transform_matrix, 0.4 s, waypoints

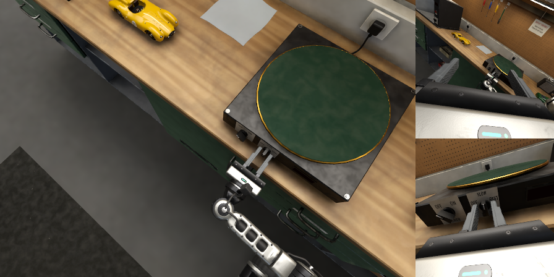R 390 -451 916, 0 -100 0, -100 0 -1, 28. L 388 19 1212, 49 -86 -14, -83 -51 20, 110. Camera 390 -212 1653, 22 -22 -95, -77 -63 -3
right matrix: -0.005 -1.000 0.000 0.390 0.004 0.000 -1.000 -0.451 1.000 -0.005 0.004 0.916; gripper: 0.028
left matrix: 0.246 -0.835 0.493 0.388 -0.014 -0.511 -0.859 0.019 0.969 0.205 -0.137 1.212; gripper: 0.110

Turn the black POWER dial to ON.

right matrix: 0.150 -0.989 0.002 0.397 0.008 -0.001 -1.000 -0.427 0.989 0.150 0.008 0.916
